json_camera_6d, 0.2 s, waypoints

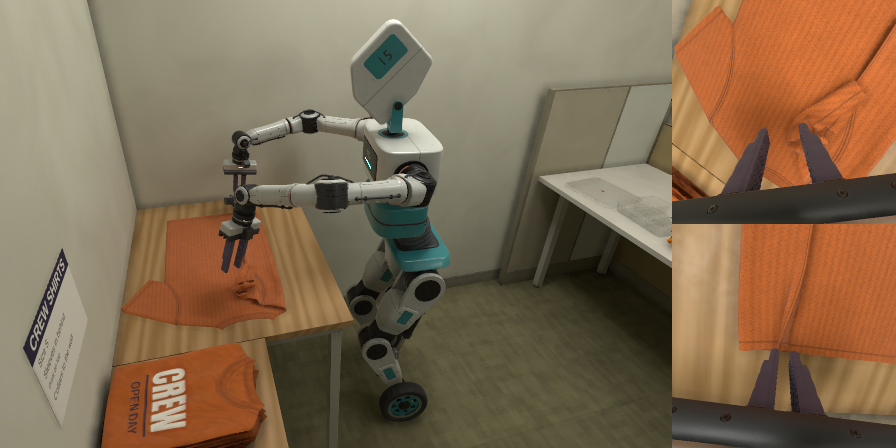R -411 -111 1910, -15 85 51, -95 3 -32, 15. L -338 135 1460, -29 86 41, 57 -19 80, 43. Base. Camera 1771, 2 -85 -52
{"right": {"position": [-0.411, -0.111, 1.910], "rotation": [0.288, 0.529, -0.798, -0.946, 0.029, -0.322], "gripper": 0.015}, "left": {"position": [-0.338, 0.135, 1.460], "rotation": [-0.771, -0.468, 0.432, 0.566, -0.191, 0.802], "gripper": 0.043}, "base": [0.000, 0.000, 0.000]}

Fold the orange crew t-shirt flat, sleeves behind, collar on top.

{"right": {"position": [-0.395, -0.099, 1.923], "rotation": [0.289, 0.511, -0.810, -0.953, 0.069, -0.296], "gripper": 0.015}, "left": {"position": [-0.319, 0.140, 1.467], "rotation": [-0.889, -0.391, 0.240, 0.377, -0.326, 0.867], "gripper": 0.043}, "base": [0.000, 0.000, 0.000]}
